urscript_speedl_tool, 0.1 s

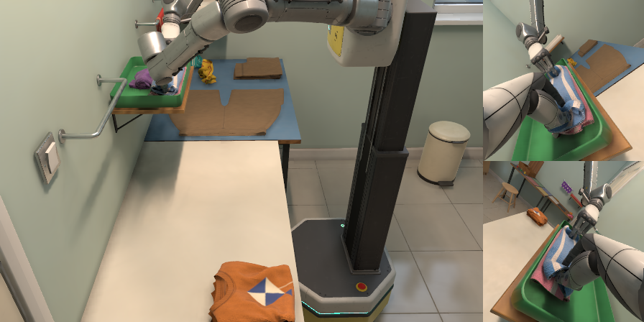R -260 592 1496, -10 98 -17, 2 -17 -98, 0, tips 17 39 134, 17 62 135, 7 47 70, -11 46 63. L -257 592 1297, -10 98 17, 2 17 -99, 0, tips 17 -39 134, 17 -63 135, 7 -49 70, -11 -45 63. Base. Camera 984, 0 57 82, 100 1 0

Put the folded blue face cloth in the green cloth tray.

speedl(in_tool([0.002, -0.010, -0.004, 0.00, 0.00, 0.00]), a=5) # right
rq_move(248) # right
set_thumb([0.000, 0.000, 0.000]) # right
set_index([0.010, -0.006, 0.002]) # right
set_middle([0.001, 0.005, -0.022]) # right
set_ring([0.000, -0.032, 0.030]) # right
speedl(in_tool([0.001, 0.012, 0.004, 0.00, 0.00, 0.00]), a=5) # left
rq_move(247) # left
set_thumb([0.009, -0.016, 0.000]) # left
set_index([0.010, 0.017, 0.000]) # left
set_middle([0.008, -0.001, -0.026]) # left
set_ring([0.000, 0.029, 0.024]) # left
set_base([0.000, 0.000, 0.00])
